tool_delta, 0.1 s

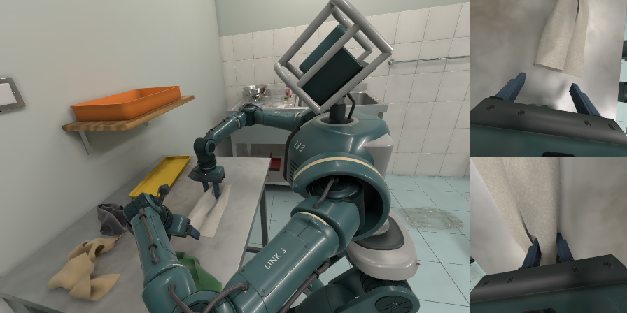R -141 493 716, -1 100 -1, -96 -1 28, 28. L -209 469 496, 14 85 51, 96 1 -27, 88. Base. Camera 1330, -4 42 91, 99 10 0

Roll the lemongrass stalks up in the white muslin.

R500500500500500500499 L506500500500497500510 B500500500
